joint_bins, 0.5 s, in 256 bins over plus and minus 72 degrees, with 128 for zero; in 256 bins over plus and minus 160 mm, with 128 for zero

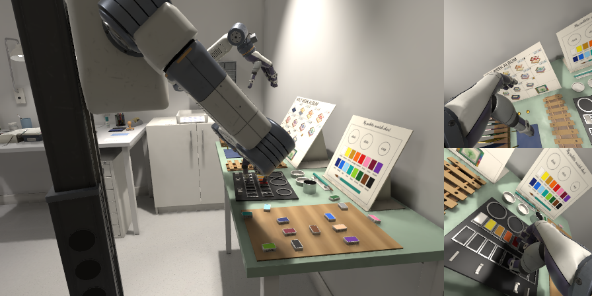R joints 42 9 -89 97 6 -99 103, 430 41 34, 1 0 -100, 95 -32 1, 26, tips 15 19 124, 15 76 126, 7 43 74, -10 41 66, -21 39 59. L joints 57 49 -38 113 50 -94 42, 569 258 348, 0 0 -100, -100 0 0, 96, tips 15 12 123, 21 -106 124, 4 -106 125, -13 -107 122, -28 -104 102. Torso joints 779. Base. Camera 36 -726 398, 32 91 -28, 94 -34 -3

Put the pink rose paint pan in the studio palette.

138 153 125 144 136 158 107 69 128 128 128 128 127 127 128 128 128 128 128 128 128 128 128 128 128 128 128 128 128 128 255 128 128 128 128 128 128 128 128 128 128 128 128 128 128 128 128 128 128 128
